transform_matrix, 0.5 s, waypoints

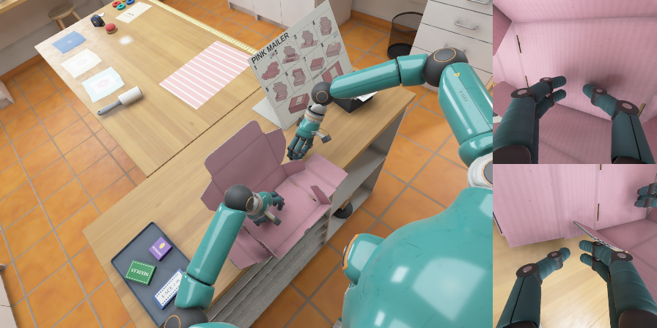R 518 -177 874, 0 53 -85, 0 85 53, 13, tips 0 -16 146, 12 14 146, -12 15 147. L 443 23 866, 0 -37 -93, 0 93 -37, 24, tips 0 21 145, 12 -21 146, -12 -21 146. Base. Camera 126 224 1697, 51 -26 -82, -66 -73 -18
right matrix: -1.000 0.003 -0.004 0.518 0.000 0.846 0.533 -0.177 0.005 0.533 -0.846 0.874; gripper: 0.013; thumb: 0.000 -0.016 0.146; index: 0.012 0.014 0.146; middle: -0.012 0.015 0.147
left matrix: -1.000 -0.002 0.004 0.443 -0.003 0.929 -0.369 0.023 -0.003 -0.369 -0.929 0.866; gripper: 0.024; thumb: 0.000 0.021 0.145; index: 0.012 -0.021 0.146; middle: -0.012 -0.021 0.146
base: 0.000 0.000 0.000

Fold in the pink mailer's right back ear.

right matrix: -1.000 0.004 -0.005 0.462 0.001 0.871 0.492 -0.128 0.006 0.492 -0.871 0.879; gripper: 0.014; index: 0.012 0.016 0.147; middle: -0.012 0.015 0.146
left matrix: -1.000 -0.005 -0.003 0.443 -0.004 0.930 -0.369 0.025 0.004 -0.369 -0.930 0.858; gripper: 0.040; thumb: 0.000 0.036 0.149; middle: -0.012 -0.021 0.147
